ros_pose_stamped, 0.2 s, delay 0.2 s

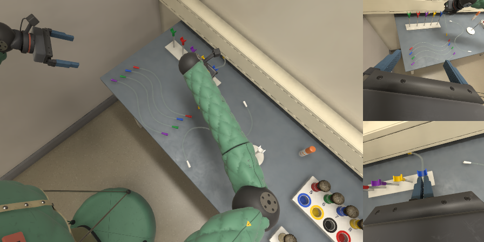R 890 144 147, 62 -1 -79, 0 -100 0, 4. L 483 471 315, 71 -32 -63, -42 -91 -1, 110. Camera 423 -176 1006, 23 25 -94, 74 -67 0
right_pose: {position: {x: 0.8903, y: 0.1441, z: 0.1469}, orientation: {x: 0.945, y: -0.001, z: 0.327, w: 0.002}}
right_gripper: {position: 0.0040}
left_pose: {position: {x: 0.4829, y: 0.4710, z: 0.3146}, orientation: {x: 0.882, y: -0.195, z: 0.421, w: 0.087}}
left_gripper: {position: 0.1100}

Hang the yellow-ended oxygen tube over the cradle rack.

right_pose: {position: {x: 0.8904, y: 0.1441, z: 0.1383}, orientation: {x: 0.944, y: -0.002, z: 0.329, w: 0.000}}
right_gripper: {position: 0.0300}
left_pose: {position: {x: 0.4827, y: 0.4709, z: 0.3144}, orientation: {x: 0.881, y: -0.195, z: 0.422, w: 0.086}}
